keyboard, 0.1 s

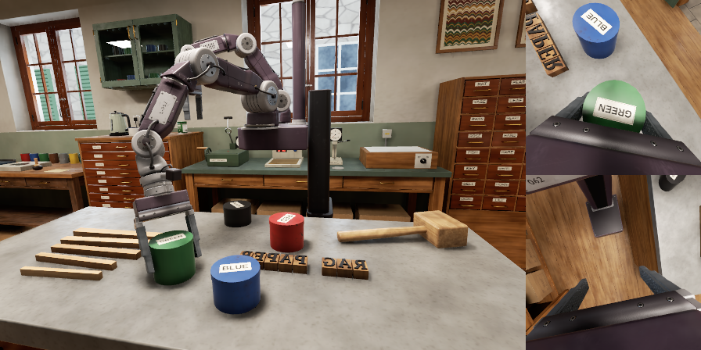R -308 -6 1225, 0 100 0, -21 0 -98, 110. L -203 300 534, 24 92 -33, -81 0 -58, 92. Camera 339, -1 21 98, 100 3 0

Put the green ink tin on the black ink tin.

L> d1 r11 w3 q1 x10
